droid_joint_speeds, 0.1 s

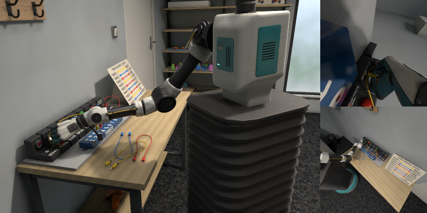R joints 24 22 63 33 -16 -88, 639 -480 789, 63 -65 -43, 72 70 0, 0, tips 18 35 106, 19 56 108, 6 45 63, -10 41 57, -22 41 52. Torso joints 336. Base. Camera 640 673 1307, -40 -85 -34, -90 43 -3

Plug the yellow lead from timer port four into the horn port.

[0.00, 0.00, 0.00, -0.01, -0.01, 0.01, 1.00, 0.006, 0.009, -0.001, 0.000, 0.000, 0.000, 0.000, 0.000, 0.000, 0.000, 0.000, 0.000, 0.000, 0.000, 0.000, 0.000, 0.000, 0.000, 0.00]
